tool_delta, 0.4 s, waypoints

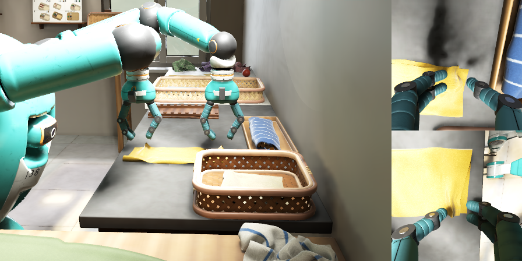R -150 341 1164, 1 100 0, -100 1 5, 30, tips 0 -24 145, 12 23 147, -12 23 147. L 70 340 1162, 0 100 0, 100 0 -5, 30, tips 0 24 145, 12 -23 147, -12 -23 146. Base. Camera 391, 0 27 96, 100 0 0

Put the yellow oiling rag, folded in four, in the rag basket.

R558472472500500500511t500493500i500505500m500506500 L503468473500500500510t500505500i500495500m500495500
